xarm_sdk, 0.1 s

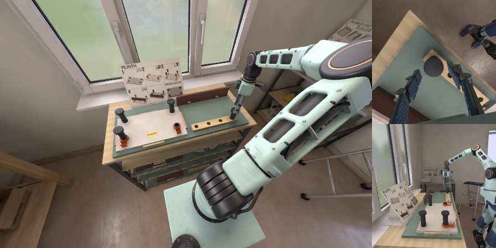R 425 -348 145, 0 0 -100, -83 56 0, 66. Base. Head -17 52. Camera -8 113 676, 59 -18 -79, -30 -95 0
arm.set_servo_cartesian([424.7, -348.0, 145.3, 179.8, 0.0, -124.1])
arm.set_gripper_position(406)
base.move(0.0, 0.0, 0.0)
head.move(-17.4, 51.9)

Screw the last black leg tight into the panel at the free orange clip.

arm.set_servo_cartesian([424.2, -349.0, 125.5, 179.9, 0.0, -124.2])
base.move(0.0, -0.1, 0.0)
